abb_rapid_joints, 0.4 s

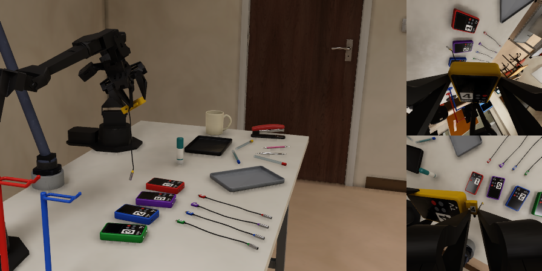R joints 64 18 55 -2 90 -134, 286 -31 291, 16 25 -96, 31 -93 -19, 10. L joints 71 -9 103 -25 46 -7, 266 72 274, 51 -52 -69, 85 18 49, 65. Camera 744 -1435 611, -16 95 -27, 98 17 2
T_ROB_R: MoveAbsJ [63.6,17.6,55.1,-2.1,90.2,-133.6], vmax, fine, tool0;
T_ROB_R: g_MoveTo 10.3;
T_ROB_L: MoveAbsJ [70.7,-9.4,103.0,-25.5,45.6,-6.8], vmax, fine, tool0;
T_ROB_L: g_MoveTo 64.7;

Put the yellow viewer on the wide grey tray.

T_ROB_R: MoveAbsJ [63.7,17.5,54.3,-2.1,91.0,-133.5], vmax, fine, tool0;
T_ROB_R: g_MoveTo 0.0;
T_ROB_L: MoveAbsJ [70.6,-9.6,103.0,-25.2,45.1,-6.8], vmax, fine, tool0;
T_ROB_L: g_MoveTo 58.9;
